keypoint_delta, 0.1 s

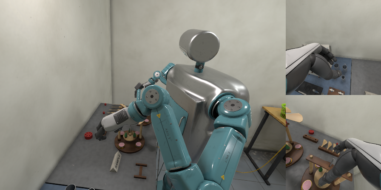R 37 559 1099, -5 92 -38, -99 2 17, 96, tips 16 -12 123, 21 105 124, 4 101 125. L -91 356 410, -25 88 40, 85 0 53, 31, tips 15 -23 125, 22 -69 125, 4 -70 125. Base. Camera 784, 3 44 90, 100 -7 0

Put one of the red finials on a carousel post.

R500500500t500500500i500501500m500505500 L500500500503499502496499498t500501500i500499500 B500500500
